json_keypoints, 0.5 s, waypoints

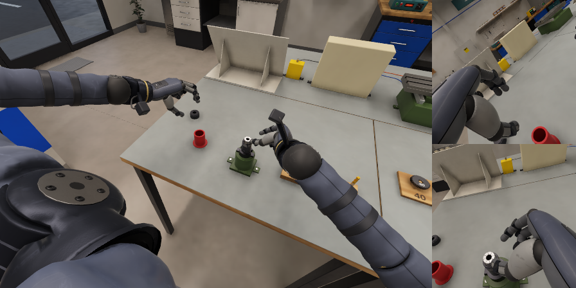R 532 218 1022, 7 76 -65, 100 -9 1, 20, tips 15 23 124, 16 71 126, 7 44 67, -10 41 58, -22 40 53. L 474 456 1063, 47 -17 -87, -84 22 -50, 53, tips 15 -13 124, 24 -80 125, 6 -81 126, -10 -40 66, -21 -39 59. Base. Camera 112 52 1453, 53 43 -73, 62 -78 0
{"right": {"points": [523.1, 127.5, 1099.5, 512.3, 220.2, 1021.6, 551.7, 216.6, 1021.9], "thumb": [15.3, 23.1, 124.3], "index": [15.8, 71.5, 126.1], "middle": [6.8, 43.7, 67.2], "ring": [-9.8, 41.1, 58.1], "little": [-22.1, 40.5, 53.3]}, "left": {"points": [417.5, 477.1, 1167.1, 443.1, 464.0, 1045.0, 504.2, 448.3, 1081.2], "thumb": [14.6, -12.9, 124.4], "index": [23.6, -80.1, 125.3], "middle": [6.3, -81.0, 125.5], "ring": [-9.8, -40.0, 66.0], "little": [-21.4, -39.1, 59.4]}, "base": [0.0, 0.0, 0.000]}

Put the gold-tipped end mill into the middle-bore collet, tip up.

{"right": {"points": [576.0, -35.4, 1104.5, 572.5, 44.6, 1013.0, 611.1, 36.3, 1012.8], "thumb": [15.4, 22.3, 124.3], "index": [15.3, 70.9, 125.1], "middle": [6.2, 43.7, 73.8], "ring": [-9.8, 40.2, 65.7], "little": [-21.5, 39.7, 58.9]}, "left": {"points": [417.8, 475.8, 1167.5, 443.5, 462.9, 1045.4, 504.5, 447.1, 1081.6], "thumb": [14.6, -13.0, 124.4], "index": [23.6, -80.3, 125.3], "ring": [-9.8, -40.1, 65.5], "little": [-21.3, -39.1, 58.8]}, "base": [-0.1, 0.0, 0.000]}
